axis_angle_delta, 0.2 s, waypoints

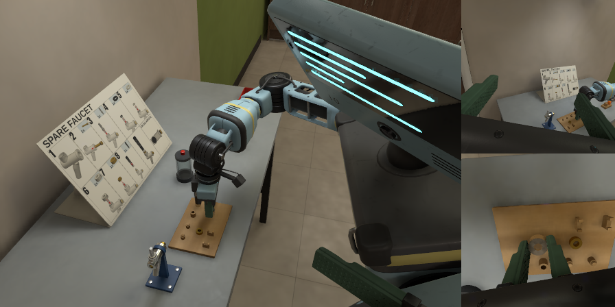R 455 -209 47, 0 0 -100, -5 100 0, 25. L 284 326 538, 80 -60 -7, -60 -79 -14, 110. Base. Camera 309 472 795, 10 -78 -62, -99 -14 1

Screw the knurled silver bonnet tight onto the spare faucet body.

right position: 0.8 2.4 2.9; rotation: 0.00 0.00 1.00 4.5; gripper: 0.0
left position: 0.0 0.0 0.0
base: 0.0 0.0 0.0
